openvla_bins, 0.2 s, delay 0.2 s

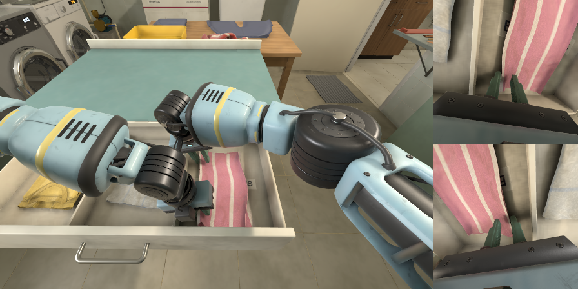R -47 46 565, 24 59 77, -97 16 18, 22. L -41 171 453, 24 60 77, 97 -16 -19, 22. Base. Head 0 48. Camera 1148, 0 -67 -74

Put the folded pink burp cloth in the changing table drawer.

127 126 126 128 128 128 51 128 126 126 128 128 128 51 128 128 128 128 128
